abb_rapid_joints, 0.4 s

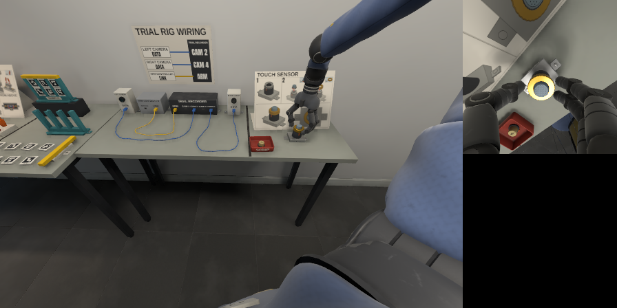R joints -24 138 -10 106 -38 30 -68, 638 -652 72, 0 0 -100, -96 -27 0, 56, tips 0 -40 177, 15 39 178, -15 39 178. Torso joints 577. Base. Camera 130 -44 549, 67 -31 -68, -43 -90 0
MoveAbsJ [-24.4,137.9,-9.6,106.5,-38.0,30.0,-67.5], vmax, fine, tool0;
g_MoveTo 56.3;
Set_thumb [0.0,-40.2,176.6];
Set_index [15.2,38.8,178.2];
Set_middle [-15.2,38.5,177.9];
Set_torso [576.7];
Set_base [0.0,0.0,0.0];

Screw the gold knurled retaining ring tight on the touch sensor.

MoveAbsJ [-23.9,137.1,-9.3,106.5,-38.6,29.9,-93.6], vmax, fine, tool0;
g_MoveTo 30.6;
Set_thumb [0.0,-33.2,175.9];
Set_index [15.2,32.6,177.5];
Set_middle [-15.2,33.5,177.7];
Set_base [0.1,0.0,0.0];
